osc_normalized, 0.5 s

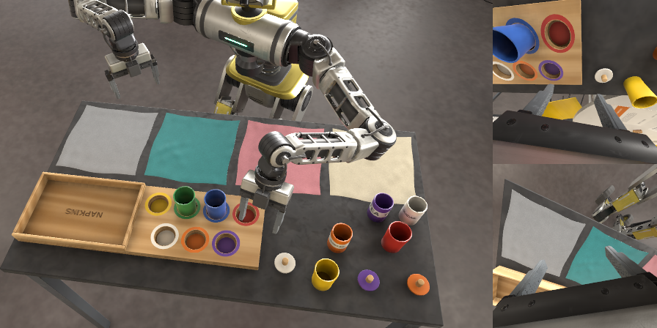R 341 -200 172, 0 0 -100, -87 50 0, 110. L 517 313 133, 37 4 -93, -13 99 -1, 77. Base. Camera 902 507 1003, -49 -29 -82, -51 86 0

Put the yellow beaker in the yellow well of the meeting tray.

[0.000, 0.000, 0.000, 0.000, 0.000, 0.000, -1.00, -0.033, 0.637, -0.001, -0.010, -0.001, 0.256, -0.46, 0.000, 0.000, 0.000]
